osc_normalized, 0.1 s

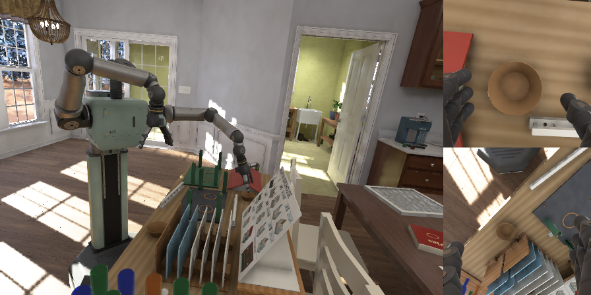R 408 52 386, 0 0 -100, 0 100 0, 126, tips 0 -75 145, 23 74 147, 0 74 147, -23 74 147. L 566 602 94, 27 23 -94, 65 -76 0, 106, tips 0 63 145, 23 -61 146, 0 -61 146, -23 -61 146. Base. Camera 1441 -510 709, -69 67 -27, 68 73 9

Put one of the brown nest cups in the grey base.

[0.000, 0.000, 0.000, 0.000, 0.000, 0.000, -1.00, 0.000, 0.000, 0.000, 0.000, 0.000, 0.000, 0.000, 0.000, 0.000, 0.000, 0.000, 0.000, -0.001, -0.004, -0.070, -0.003, 0.007, 0.007, -0.68, 0.000, 0.000, 0.000, 0.000, 0.000, 0.000, 0.000, 0.000, 0.000, 0.000, 0.000, 0.000, 0.000, 0.000, 0.000]
